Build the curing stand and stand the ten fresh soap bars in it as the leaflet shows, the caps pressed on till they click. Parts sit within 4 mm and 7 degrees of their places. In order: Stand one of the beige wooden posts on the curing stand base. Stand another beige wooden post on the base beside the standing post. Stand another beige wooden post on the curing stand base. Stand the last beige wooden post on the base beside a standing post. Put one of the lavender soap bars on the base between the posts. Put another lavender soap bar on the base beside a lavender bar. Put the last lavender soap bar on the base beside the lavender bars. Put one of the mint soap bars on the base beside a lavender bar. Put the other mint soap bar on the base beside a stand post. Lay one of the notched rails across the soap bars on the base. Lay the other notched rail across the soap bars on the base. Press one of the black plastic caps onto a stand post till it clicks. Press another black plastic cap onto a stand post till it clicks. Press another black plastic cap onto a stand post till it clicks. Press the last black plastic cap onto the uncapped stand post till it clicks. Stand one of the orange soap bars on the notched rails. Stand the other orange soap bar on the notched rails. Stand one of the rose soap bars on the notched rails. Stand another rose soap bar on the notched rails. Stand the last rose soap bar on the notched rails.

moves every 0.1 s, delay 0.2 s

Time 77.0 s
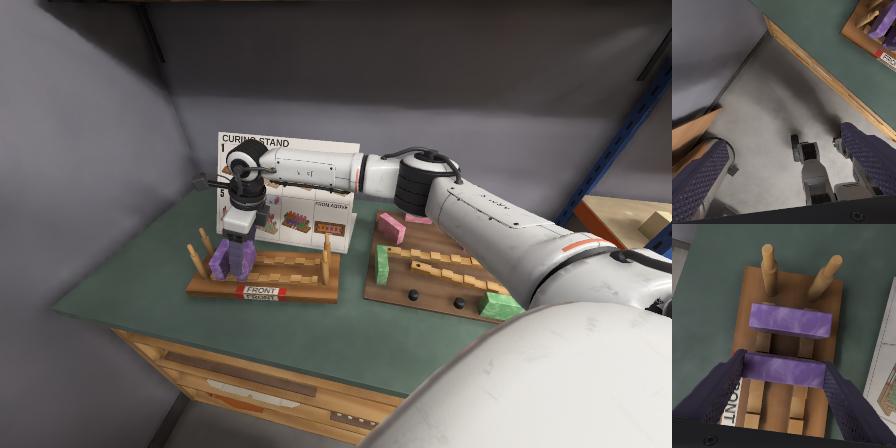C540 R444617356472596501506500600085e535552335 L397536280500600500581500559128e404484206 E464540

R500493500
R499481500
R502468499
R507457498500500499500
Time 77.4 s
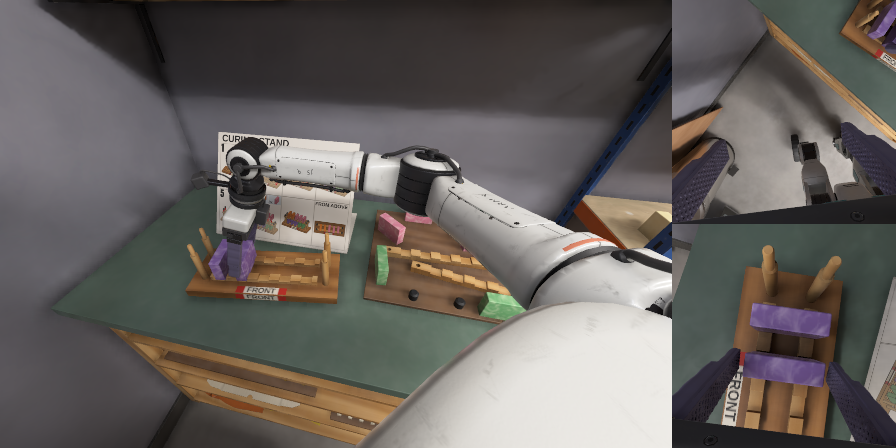C540 R444615355473596501506500600098e535552335 L397536280500600500581500559128e404484206 E464540

R518456497500501498460
R531463494499501497460
R544475492499501496460
R551486491499502495461
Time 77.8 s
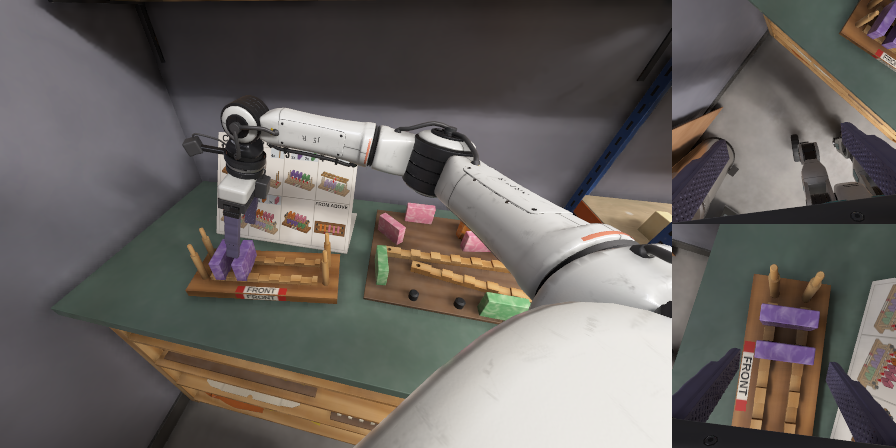C540 R450598354474597502506500600098e538544336 L397536280500600500581500559128e404484206 E464540

R554495490499502495500
R554501490499501495500
R555505490499501494500
R555508490498502494500
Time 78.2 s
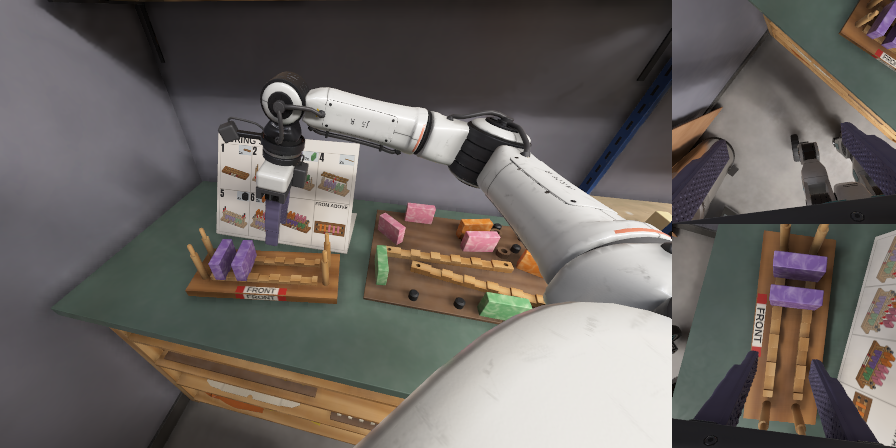C540 R472592351480598502509499600058e555541338 L397536280500600500581500559128e404484206 E464540

R555509490498502494500
R554509489499502494500
R554509489499502495500
R555509490498502495500
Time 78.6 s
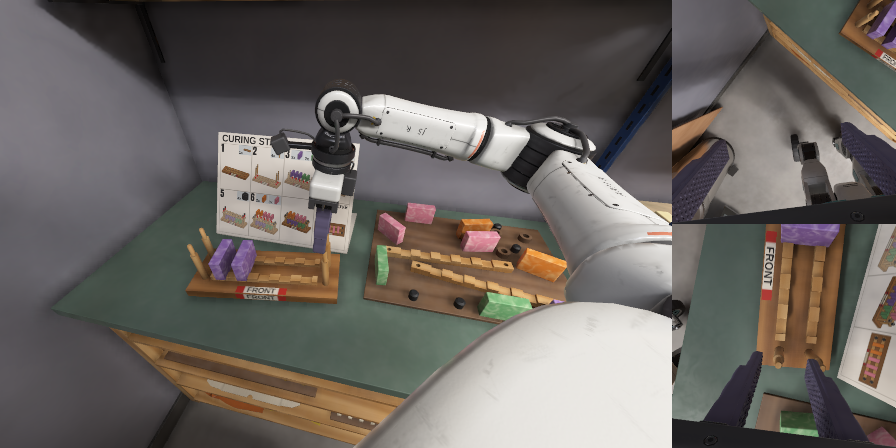C540 R496595346488599502512500599049e575542335 L397536280500600500581500559128e404484206 E464540

R555509490498501494500
R554509490499501494500
R554508490499502495500
R554508489498502495500
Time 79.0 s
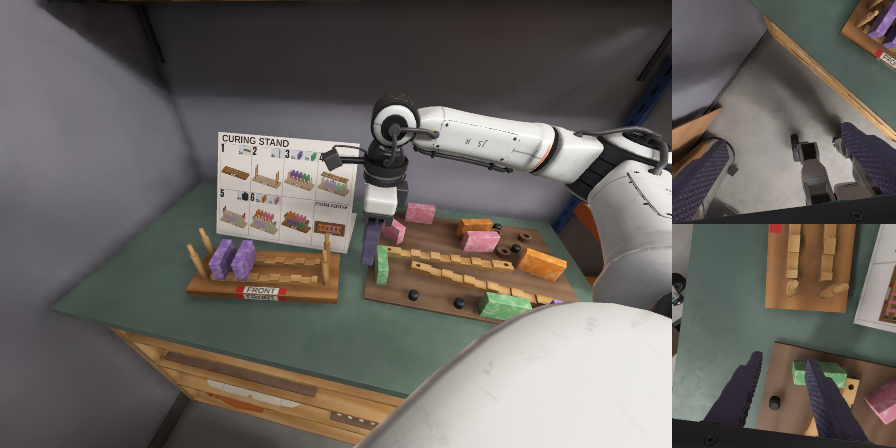C540 R520598342495600501514500599049e593542326 L397536280500600500581500559128e404484206 E464540

R554508490498502495500
R554508490499502494500
R554508490499502494500
R554508490499502495500
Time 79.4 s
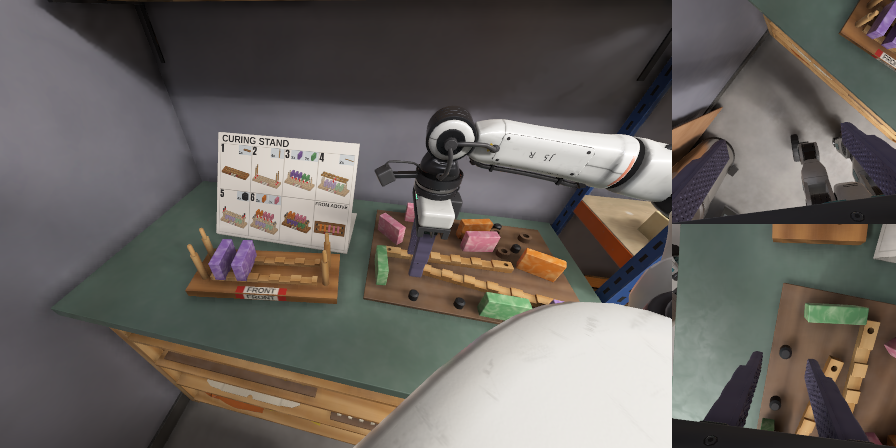C540 R544602338502600499517500599049e610540312 L397536280500600500581500559128e404484206 E464540

R553508490499502495500e523495460
R553508490499501495500e518497461
R554507490499501495500
R554507490498502495500
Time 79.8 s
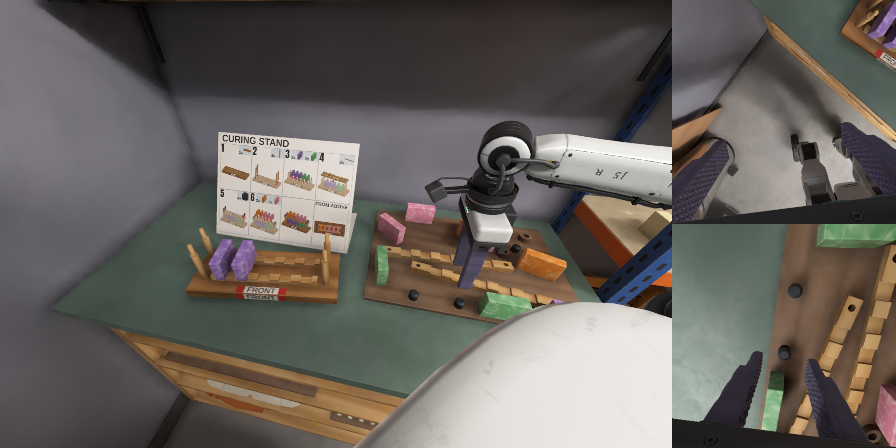C540 R568606333510600498520500598049e623537294 L397536280500600500581500559128e404484206 E464540

R554508490498502494500
R553508490499502494500
R553507490499502495500e505493466
R554507490499502495500e503495469
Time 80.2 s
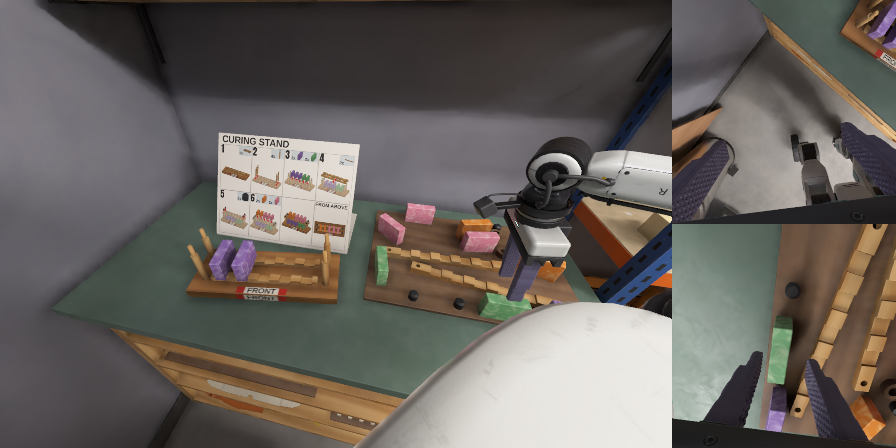C540 R592610329517598496522501598049e628533277 L397537280500600500581500559128e404484206 E464540

R551507490499502495500e501494475
R545506492499501495500e500493481
R536505494500501496500e500497485
R527503495500501497500
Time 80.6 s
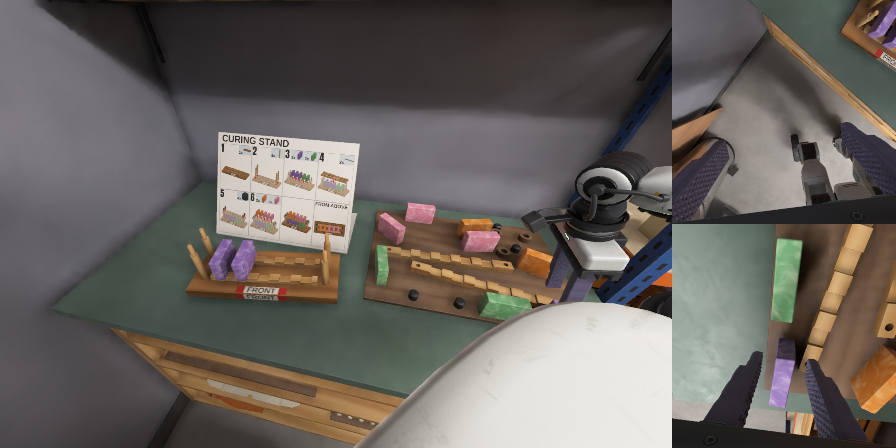C540 R615612325523597494525500597049e630530263 L397536280500600500581500559128e404484206 E464540

R517502497
hold
R501500500
hold
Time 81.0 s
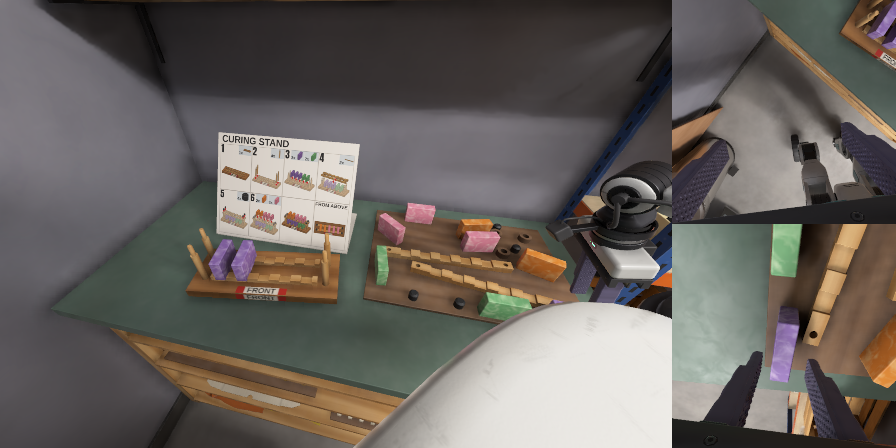C540 R625614323526596493526500597049e630529259 L397536280500600500581500559128e404484206 E464540

hold
R500505499
R500512498500501500500
R500519499
R500522500
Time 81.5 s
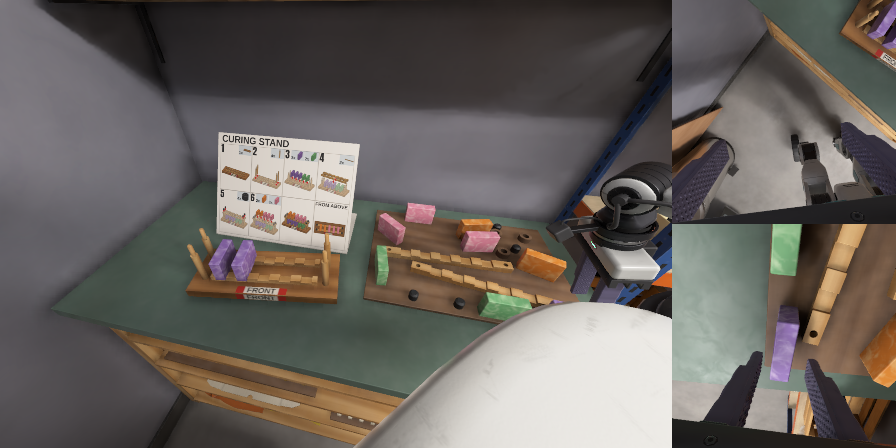C540 R625615323527596493526500597049e630529259 L397536280500600500581500559128e404484206 E464540

R500518500
R500511500
R499505500
hold
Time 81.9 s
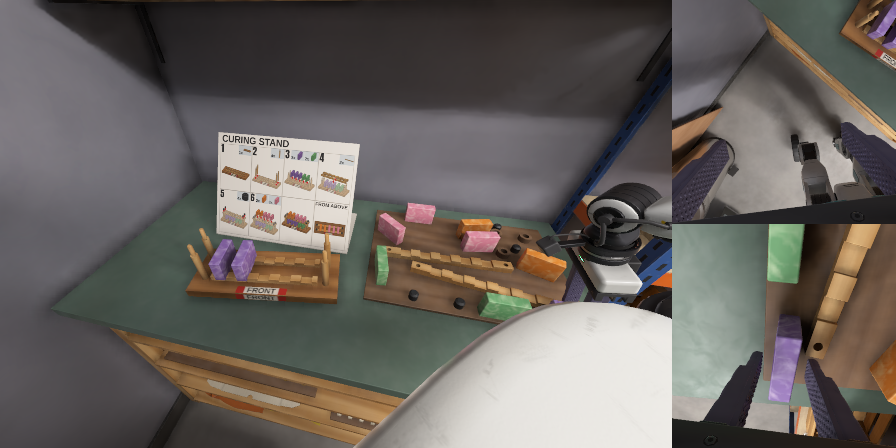C540 R626623322527596493527500596049e630530261 L397536280500600500581500559128e404484206 E464540

R500500500
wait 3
R500500500500500500460
R500500500500500500460
R500500500500500500460
hold
